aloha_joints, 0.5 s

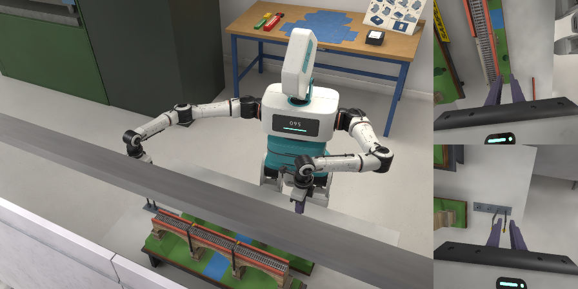R joints 94 69 -83 50 -96 97 -9, 460 -641 177, 3 0 -100, -18 -98 0, 21. L joints 99 23 -85 85 97 -98 -37, 493 87 221, 1 0 -100, -98 18 -1, 21. Torso joints 357. Base. Camera 1513 180 1444, -71 -29 -64, -32 94 -8
[1.734, 0.399, -1.488, 1.490, 1.698, -1.719, -0.643, 0.17, 1.632, 1.203, -1.444, 0.874, -1.668, 1.700, -0.153, 0.17, 0.357, 0.000, 0.000, 0.000]

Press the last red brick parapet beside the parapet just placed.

[1.630, 0.761, -1.495, 1.857, 1.640, -1.667, -0.649, 0.17, 1.633, 1.203, -1.444, 0.875, -1.669, 1.700, -0.152, 0.17, 0.357, 0.000, 0.000, 0.000]
